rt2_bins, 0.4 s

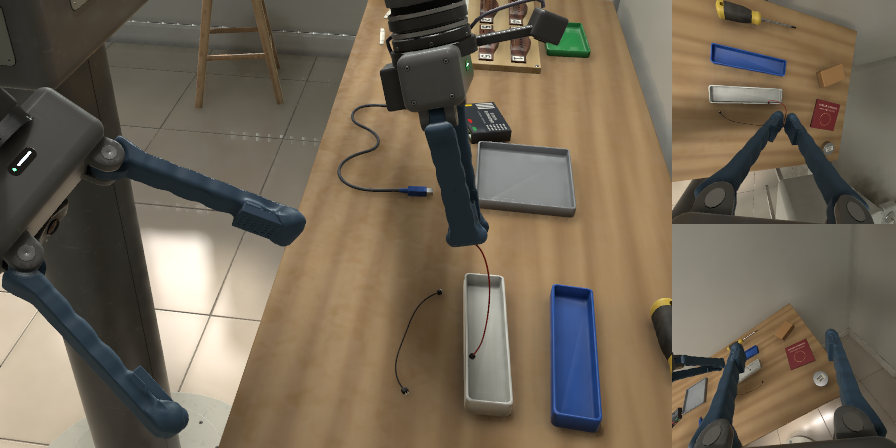R 417 -516 287, 85 -7 -52, -25 -92 -29, 124. L 549 -274 191, 28 -26 -92, -5 -96 26, 4. Camera 545 -831 607, -16 78 -60, 98 20 0

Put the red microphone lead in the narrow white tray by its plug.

0 128 128 128 128 128 128 0 137 125 127 128 126 124 245
